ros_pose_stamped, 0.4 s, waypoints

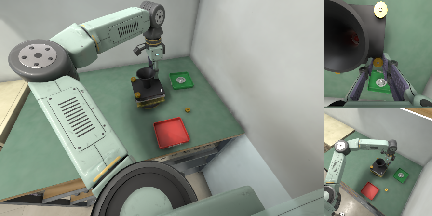R 754 -127 118, 0 0 -100, 100 8 0, 24. Base. Head -15 52. Camera 228 -20 520, 60 -16 -79, -26 -96 0
pose: {position: {x: 0.7536, y: -0.1270, z: 0.1176}, orientation: {x: -0.678, y: -0.735, z: -0.001, w: 0.000}}
gripper: {position: 0.0237}
base: {forward: 0.0000, left: 0.0000, turn_left: 0.000}
head: {pan: -0.266, tilt: 0.905}

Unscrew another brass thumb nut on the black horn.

pose: {position: {x: 0.7536, y: -0.1274, z: 0.1165}, orientation: {x: -0.692, y: -0.722, z: -0.001, w: 0.000}}
gripper: {position: 0.0387}
base: {forward: -0.0004, left: 0.0001, turn_left: 0.000}
